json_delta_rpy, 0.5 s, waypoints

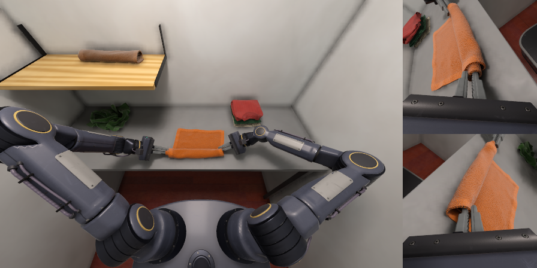R 439 -109 833, 0 81 -59, 74 39 54, 4. L 420 199 843, 21 -78 -59, -70 29 -65, 8. Base. Head 0 52. Camera 48 0 1467, 61 0 -79, 0 -100 0

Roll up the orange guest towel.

{"right": {"position": {"x": -0.2, "y": -1.4, "z": 0.4}, "rotation": {"roll": -0.1, "pitch": 0.0, "yaw": 0.0}, "grip": 0.00}, "left": {"position": {"x": -0.2, "y": 5.2, "z": 0.7}, "rotation": {"roll": 0.4, "pitch": -0.6, "yaw": -1.1}, "grip": 0.03}, "base": {"forward": 0.1, "left": 0.1, "turn_left": 0.0}, "head": {"pan": 0.2, "tilt": -0.1}}
